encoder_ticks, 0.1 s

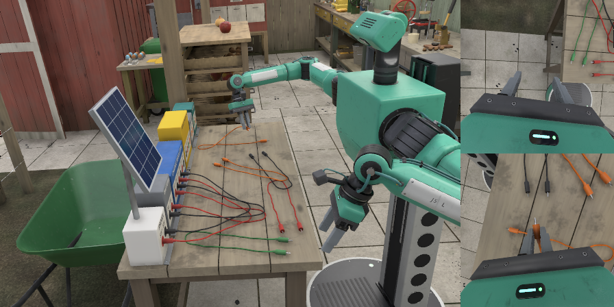R joints 85 89 -88 101 114 -91 -97, 436 -513 938, -13 39 -91, 95 31 0, 13. L joints 129 105 -108 135 90 -87 17, 397 448 1034, 41 -10 -91, -25 -97 0, 66. Torso joints 585. Base. Camera 661 1137 1610, -8 -90 -44, -99 12 -8
3020,3063,1049,3197,3342,1016,947,13,3515,3238,824,3582,3073,1058,2247,66,585,0,0,2048

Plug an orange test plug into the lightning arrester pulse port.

3015,3068,1055,3178,3345,1051,1024,0,3515,3238,824,3582,3073,1058,2247,66,585,0,0,2048
